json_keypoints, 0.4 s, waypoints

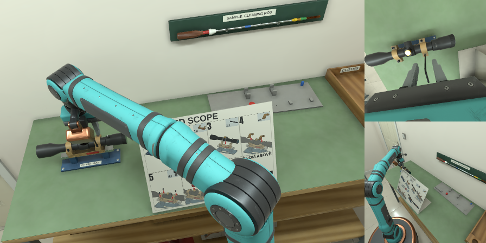R 570 450 1035, 9 0 -100, -1 -100 0, 35. Base. Camera -147 204 1757, 70 -6 -72, -15 -99 -7
{"arm": {"points": [558.7, 450.1, 1154.2, 570.2, 477.8, 1034.8, 569.9, 422.9, 1034.6]}, "base": [0.0, 0.0, 0.000]}

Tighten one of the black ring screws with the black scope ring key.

{"arm": {"points": [557.7, 449.8, 1150.3, 569.9, 473.8, 1031.0, 569.6, 426.4, 1030.8]}, "base": [0.0, -0.3, 0.000]}
